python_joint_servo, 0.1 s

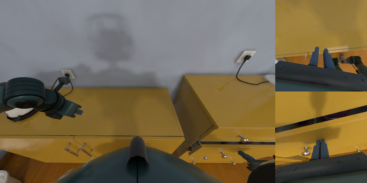R joints 156 143 -147 50 116 -46 -97, 263 -645 129, 79 0 -61, 0 -100 0, 2. L joints 78 80 -77 143 70 -82 44, 354 272 449, 38 -1 -93, -31 -94 -12, 15. Torso joints 429. Base. Head 0 43. Camera 112 0 799, 73 0 -68, 0 -100 0
right.servo_j([2.724, 2.488, -2.570, 0.881, 2.029, -0.811, -1.688])
right.gripper.move(0.002)
left.servo_j([1.360, 1.397, -1.347, 2.501, 1.219, -1.431, 0.772])
left.gripper.move(0.015)
torso.move(0.429)
base.move(0.000, 0.000, 0.000)
head.move(-0.001, 0.752)

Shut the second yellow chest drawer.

right.servo_j([2.727, 2.487, -2.572, 0.881, 2.026, -0.809, -1.685])
right.gripper.move(0.006)
head.move(0.000, 0.752)
